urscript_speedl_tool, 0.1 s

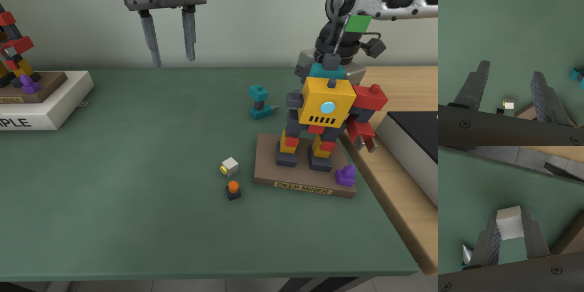R 201 271 374, 0 100 0, 46 0 -89, 25. L -78 140 364, 0 100 0, 90 0 43, 49. Base. Head 8 45. Camera 297, 0 70 71, 100 0 0

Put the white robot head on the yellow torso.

speedl(in_tool([-0.007, -0.008, -0.210, 0.00, 0.00, 0.00]), a=5) # right
rq_move(225) # right
speedl(in_tool([0.000, 0.000, 0.000, 0.00, 0.00, 0.00]), a=5) # left
rq_move(141) # left
set_base([0.000, 0.000, 0.00])
set_head([0.00, 0.00])
